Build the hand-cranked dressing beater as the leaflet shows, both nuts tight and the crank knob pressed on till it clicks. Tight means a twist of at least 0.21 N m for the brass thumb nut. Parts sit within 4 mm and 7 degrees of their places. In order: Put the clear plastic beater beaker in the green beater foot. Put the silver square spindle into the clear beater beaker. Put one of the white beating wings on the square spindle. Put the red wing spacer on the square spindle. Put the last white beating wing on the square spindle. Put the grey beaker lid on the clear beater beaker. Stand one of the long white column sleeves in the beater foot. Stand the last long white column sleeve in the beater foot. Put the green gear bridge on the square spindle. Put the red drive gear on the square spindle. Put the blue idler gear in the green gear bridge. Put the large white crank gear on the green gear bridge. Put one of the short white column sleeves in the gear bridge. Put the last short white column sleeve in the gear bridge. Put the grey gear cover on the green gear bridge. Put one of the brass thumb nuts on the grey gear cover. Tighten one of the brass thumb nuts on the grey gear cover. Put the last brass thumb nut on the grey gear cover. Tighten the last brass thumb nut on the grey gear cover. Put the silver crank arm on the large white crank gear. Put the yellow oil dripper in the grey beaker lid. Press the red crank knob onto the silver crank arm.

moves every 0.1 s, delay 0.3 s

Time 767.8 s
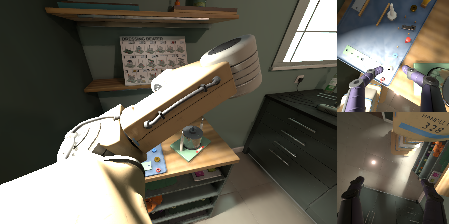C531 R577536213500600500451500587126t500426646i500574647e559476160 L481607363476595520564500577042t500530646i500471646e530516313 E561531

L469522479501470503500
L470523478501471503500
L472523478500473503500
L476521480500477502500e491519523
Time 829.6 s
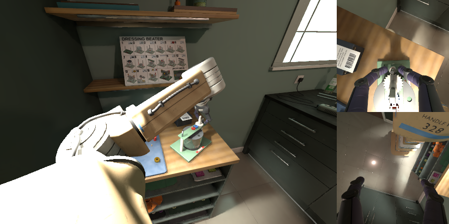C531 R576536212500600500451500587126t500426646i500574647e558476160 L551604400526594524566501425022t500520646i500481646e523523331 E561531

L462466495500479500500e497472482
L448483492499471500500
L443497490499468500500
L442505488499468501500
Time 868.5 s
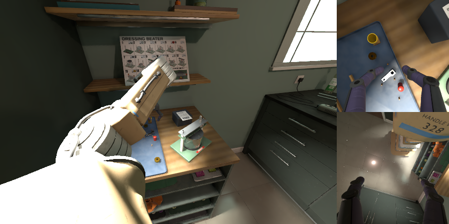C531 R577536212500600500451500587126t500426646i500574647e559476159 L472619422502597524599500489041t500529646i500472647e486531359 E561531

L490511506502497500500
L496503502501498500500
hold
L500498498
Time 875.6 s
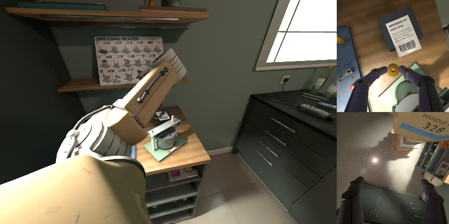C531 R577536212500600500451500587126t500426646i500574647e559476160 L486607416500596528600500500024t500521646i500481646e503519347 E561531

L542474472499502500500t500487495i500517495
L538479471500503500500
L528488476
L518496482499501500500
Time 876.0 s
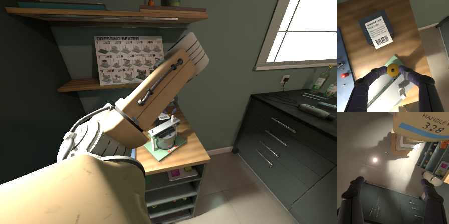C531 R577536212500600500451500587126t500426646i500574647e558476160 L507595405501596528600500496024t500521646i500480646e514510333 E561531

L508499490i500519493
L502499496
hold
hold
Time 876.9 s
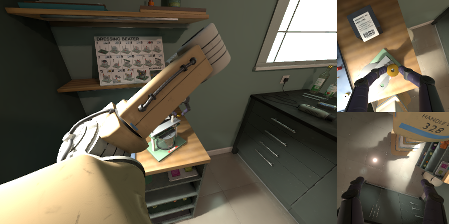C531 R577536212500600500451500587126t500426646i500574647e558476160 L516592398502596527600500494024t500520645i500480647e519508325 E561531

L496501502
L497501501
L497501501500500500500
L496501501499500501500
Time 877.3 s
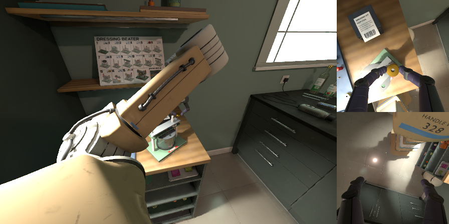C531 R577536212500600500451500587126t500426646i500574647e558476160 L514593399501596526600501494024t500520645i500480647e518509327 E561531

L496501501
L497501501
L498502501500500500500
L498503500
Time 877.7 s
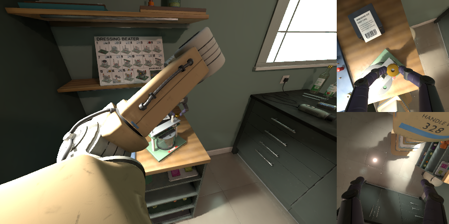C531 R577536212500600500451500587126t500426646i500574647e558476160 L513595400500597525600502494024t500520645i500480647e518510329 E561531

L498503499
L499502498
L500502498
L500502498
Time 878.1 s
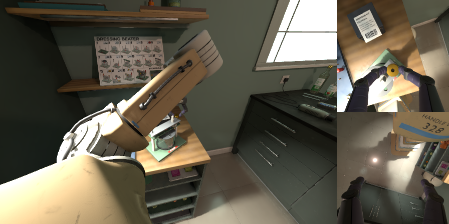C531 R577536212500600500451500587126t500426646i500574647e558476160 L512597401500597525600502494024t500520645i500480647e517511330 E561531

L499503499
L499503499
L500503499
L500502498
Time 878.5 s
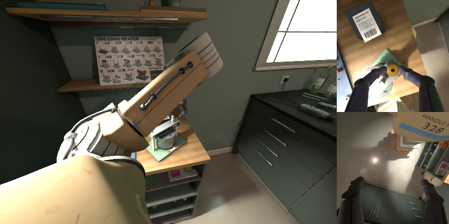C531 R577536212500600500451500587126t500426646i500574647e558476160 L512599401500597525600502494024t500520645i500480647e518512331 E561531

hold
hold
hold
L499498499
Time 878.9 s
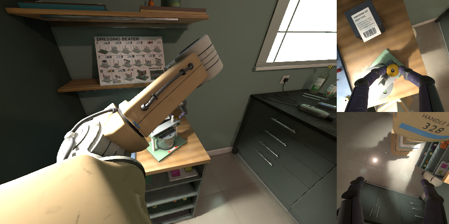C531 R577536213500600500451500587126t500426646i500574647e558476160 L513600401500597525600502494024t500520645i500480647e518513331 E561531

R499500499
hold
hold
hold
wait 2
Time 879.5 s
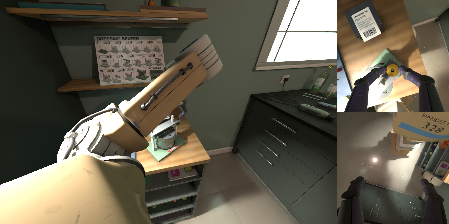C531 R577536213500600500451500587126t500426646i500574647e559476160 L512599401500597525600502494024t500521645i500480647e518513331 E561531

hold
Lt500492497i500514495
L500499498t500498499i500504499
L500500498t500501500i500499500
Lt500503500i500497500
Lt500504500i500496500
hold
Lt500501500i500497500
hold
Lt500501501
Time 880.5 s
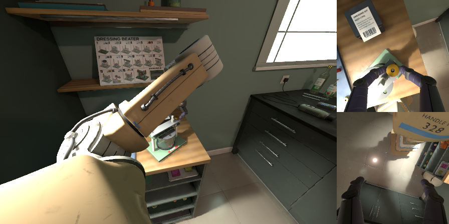C531 R577536213500600500451500587126t500426646i500574647e559476160 L513600401500597525600502494031t500524645i500476647e518513331 E561531

hold
L499498499499500500500
L499498499495500500500
L500498500491500500500
L500498500488500500500
L500498501487500499500
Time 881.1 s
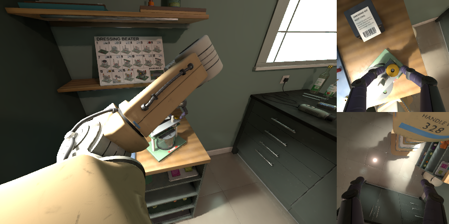C531 R577536213500600500451500587126t500426646i500574647e559476160 L513600401500597523600502494035t500526646i500474647e517513333 E561531

L499498501488500499500
L499497500491500500500
hold
hold
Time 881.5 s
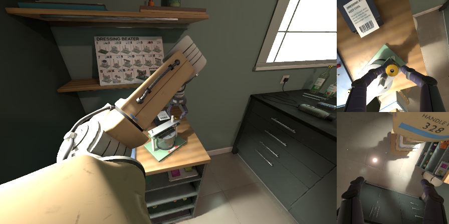C531 R577536213500600500451500587126t500426646i500574647e559476160 L513600401500600506600501494036t500526646i500474647e506514344 E561531

hold
R500499498 L499498498
hold
L498499499
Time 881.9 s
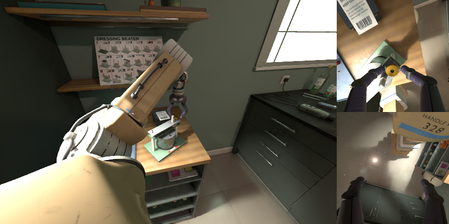C531 R577536212500600500451500587126t500426646i500574647e559476159 L513599401500600500600500493036t500526646i500474647e503515346 E561531

hold
L499498498
hold
hold
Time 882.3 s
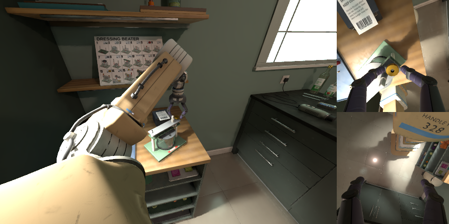C531 R577536212500600500451500587126t500426646i500574647e559476160 L513600401500600500600500493036t500526646i500474647e503515346 E561531

Lt500495500i500506500
L499499498500503499500
L500499498500510499500t500495500
L500498498500527500500t500496499i500506498
L500498498500543500500t500493498i500512496
L499498498500551500500t500490496i500517494
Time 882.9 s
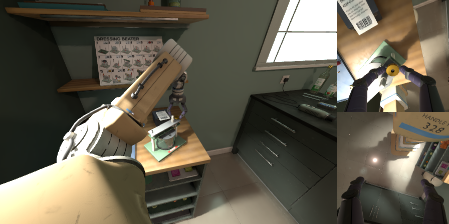C531 R577536212500600500451500587126t500426646i500574647e559476160 L513600401500600500599499490028t500522646i500478647e503516346 E561531

L499498498500551500500i500515495e500505502
L499498498500550500500t500489496i500515495e498500501
L498498497500551500500t500493498i500510497e499501501
L498498498500552500500t500498499i500503499e499502501
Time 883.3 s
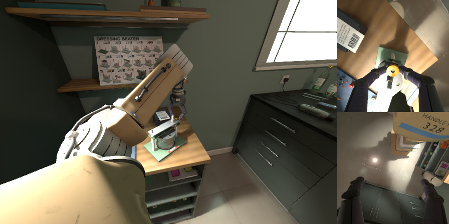C531 R577536212500600500451500587126t500426646i500574647e559476159 L513600401500600500573500432024t500521646i500480646e504519347 E561531

L499498498500545500500t500501500i500499500
L499498498500524500500t500503500i500497500
L499498498500499500500t500503500i500497500
L499498498500474500500
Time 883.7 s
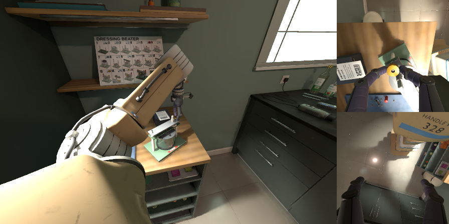C531 R577536212500600500451500587126t500426646i500574647e558476160 L513600401500600500506500400026t500522646i500480647e504519347 E561531

L499498498500457500500t500501500i500498500
L500499498500450500500
L500498498501449500500
L499498498501448500500i500499500
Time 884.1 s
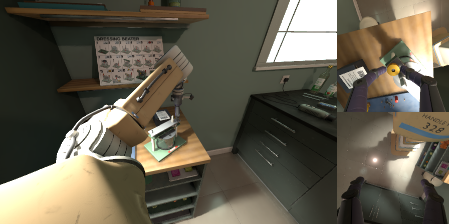C531 R577536212500600500451500587126t500426646i500574647e559476160 L513600401500600500520500402032t500526646i500477647e503518347 E561531

L499498498500448500500t500495500i500505500
L500498499500449500500i500505500
L500498499501455500500t500499500i500502500
L499498498501476500500t500496499i500507498
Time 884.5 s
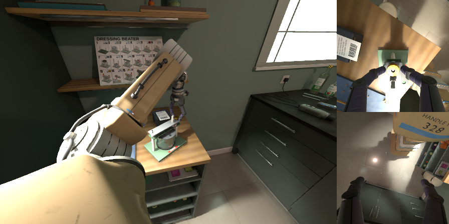C531 R577536212500600500451500587126t500426646i500574647e559476160 L513600401500600500583500444033t500525646i500476647e501514346 E561531

L500498497500502500500t500492497i500514495
L500498498500527500500t500491497i500514495
L500498499500544500500t500495498i500509497e503507502
L500498498500551500500t500496499i500507498
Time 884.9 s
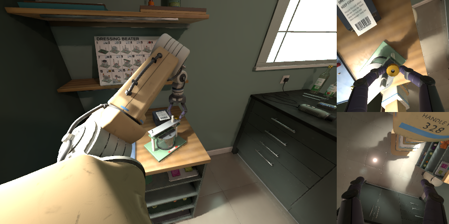C531 R577536212500600500451500587126t500426646i500574647e559476160 L513600401500600500599500490026t500522646i500479647e501512345 E561531

L499498498500551500500t500495498i500509497
L499498498500552500500t500494498i500511497
L499498498500551500500t500495498i500508497
L499498498500551500500t500498500i500502500e500508504
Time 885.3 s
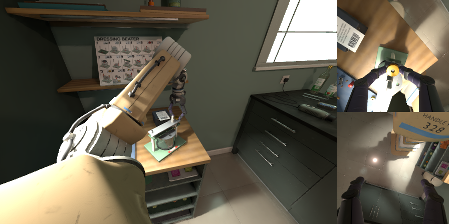C531 R577536212500600500451500587126t500426646i500574647e559476159 L513600401500600500574500432025t500521646i500479646e503516346 E561531

L499498498500546500500t500501500i500498500
L499498498500527499500t500503500i500496500
hold
L499498498500501500500t500501500
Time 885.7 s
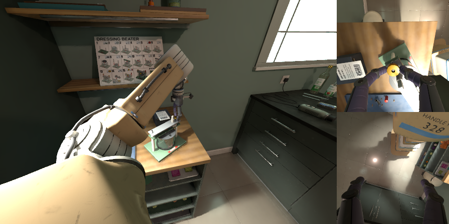C531 R577536212500600500451500587126t500426646i500574647e559476160 L513600401500600500506500400026t500523646i500480647e504519347 E561531

hold
L499498498500499500500i500499500
L500498497500496500500
L500499496500490500500
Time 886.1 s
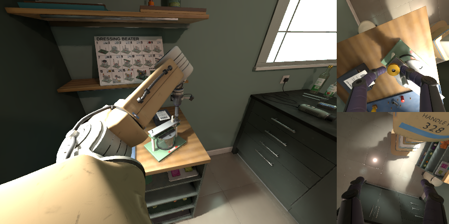C531 R577536212500600500451500587126t500426646i500574647e559476160 L513600401500600500490500401032t500525646i500476646e504519347 E561531

L500499497500473500500e498493498
L499498498500457500500
L499498498500450500500
L499498498500449500500
